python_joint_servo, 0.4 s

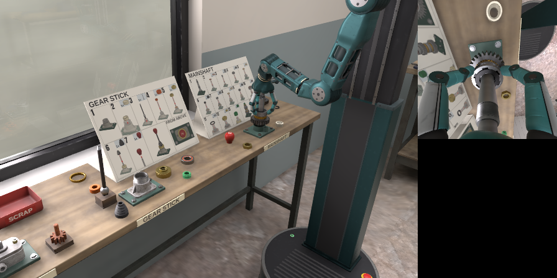R joints 96 8 99 -21 -73 -148, 2 -399 107, 0 0 -100, 62 79 0, 53, tips 0 -35 152, 31 18 152, -29 17 152. Torso joints 792. Base. Camera 1270 448 739, -66 -60 -46, -68 73 2
arm.servo_j([1.668, 0.147, 1.722, -0.370, -1.274, -2.577])
arm.gripper.move(0.053)
arm.move_thumb(0.000, -0.035, 0.152)
arm.move_index(0.031, 0.018, 0.152)
arm.move_middle(-0.029, 0.017, 0.152)
torso.move(0.792)
base.move(0.000, 0.000, 0.000)

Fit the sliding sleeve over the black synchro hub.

arm.servo_j([1.668, 0.148, 1.728, -0.369, -1.280, -2.580])
arm.gripper.move(0.058)
arm.move_thumb(0.000, -0.039, 0.152)
arm.move_index(0.033, 0.019, 0.152)
arm.move_middle(-0.031, 0.019, 0.152)
